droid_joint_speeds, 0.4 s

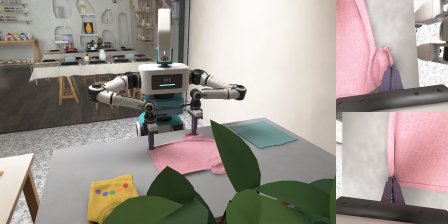R joints 91 41 -102 113 87 -80 -23, 402 -155 796, -1 0 -100, 100 9 -1, 3. L joints 75 44 -85 135 79 -94 6, 294 144 804, -1 0 -100, -100 -9 1, 4. Torso joints 283. Base. Camera 1498 -323 1478, -90 22 -38, 24 97 0

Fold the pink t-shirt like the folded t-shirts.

[0.03, -0.04, 0.04, -0.11, 0.13, -0.07, -0.09, 0.99, 0.13, 0.00, 0.15, -0.17, 0.30, -0.08, -0.17, 0.95, 0.000, 0.000, 0.000, 0.000]
